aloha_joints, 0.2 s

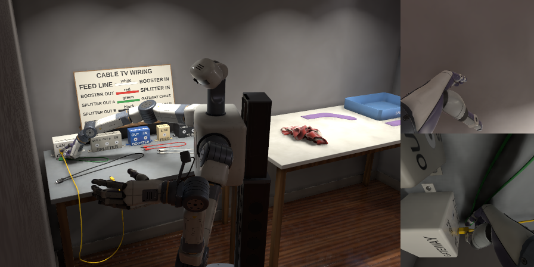R joints 84 40 -108 43 -87 29 32, 815 -480 42, 94 -28 -18, -10 27 -96, 1, tips 5 41 121, 15 68 127, 7 45 62, -10 43 56, -22 42 51. L joints 19 36 71 124 78 -90 69, 369 502 386, 75 -66 1, -66 -75 -9, 96, tips 15 12 123, 21 -106 124, 4 -106 125, -13 -107 122, -28 -104 102. Torso joints 588. Base. Camera 197 1399 849, -6 -93 -36, -100 6 0
[0.332, 0.623, 1.231, 2.171, 1.367, -1.570, 1.199, 1.00, 0.015, 0.012, 0.123, 0.021, -0.106, 0.124, 0.004, -0.106, 0.125, -0.013, -0.107, 0.122, -0.028, -0.104, 0.102, 1.470, 0.696, -1.881, 0.747, -1.513, 0.507, 0.566, 0.01, 0.005, 0.041, 0.121, 0.015, 0.068, 0.127, 0.007, 0.045, 0.062, -0.010, 0.043, 0.056, -0.022, 0.042, 0.051, 0.588, 0.000, 0.000, 0.000]

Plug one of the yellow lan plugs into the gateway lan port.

[0.332, 0.623, 1.228, 2.172, 1.365, -1.568, 1.200, 1.00, 0.015, 0.012, 0.123, 0.021, -0.106, 0.124, 0.004, -0.106, 0.125, -0.013, -0.107, 0.122, -0.028, -0.104, 0.102, 1.466, 0.692, -1.880, 0.742, -1.509, 0.510, 0.562, 0.07, 0.011, 0.034, 0.122, 0.015, 0.074, 0.126, 0.007, 0.044, 0.066, -0.010, 0.041, 0.060, -0.022, 0.041, 0.054, 0.587, 0.000, 0.000, 0.000]
